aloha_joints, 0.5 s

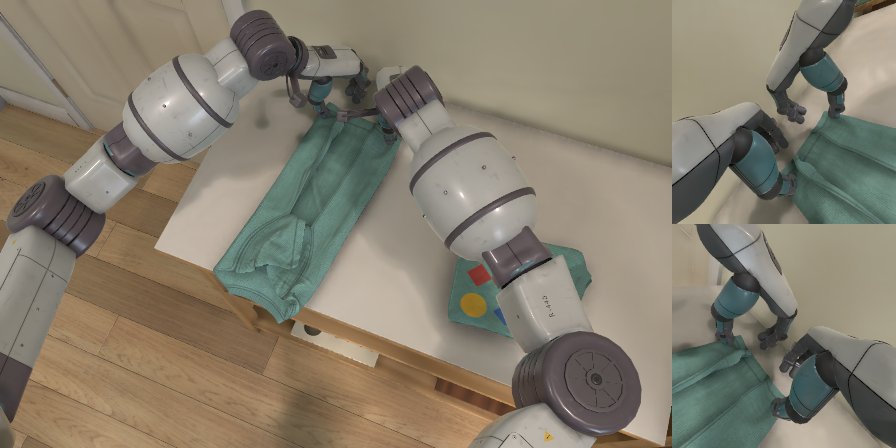R joints 118 27 -82 79 62 -61 36, 939 -10 823, -1 0 -100, 93 36 0, 48, tips 21 24 153, 30 92 154, 6 92 154. L joints 100 28 -50 78 58 -71 4, 945 98 822, 0 -2 -100, -84 54 -1, 48, tips 21 -23 153, 30 -92 154, 6 -92 154. Torso joints 282. Base. Camera 360 -210 1743, 34 21 -92, 40 -91 -6
[1.745, 0.485, -0.879, 1.356, 1.018, -1.245, 0.075, 0.41, 0.021, -0.023, 0.153, 0.030, -0.092, 0.154, 0.006, -0.092, 0.154, 2.056, 0.469, -1.432, 1.382, 1.079, -1.073, 0.620, 0.40, 0.021, 0.024, 0.153, 0.030, 0.092, 0.154, 0.006, 0.092, 0.154, 0.282, 0.000, 0.000, 0.000]

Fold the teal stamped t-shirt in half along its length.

[1.724, 0.484, -0.881, 1.351, 1.008, -1.223, 0.068, 0.41, 0.021, -0.023, 0.153, 0.030, -0.093, 0.154, 0.006, -0.092, 0.154, 2.034, 0.466, -1.434, 1.376, 1.061, -1.056, 0.622, 0.41, 0.021, 0.023, 0.153, 0.030, 0.093, 0.154, 0.006, 0.092, 0.154, 0.282, 0.000, 0.000, 0.000]
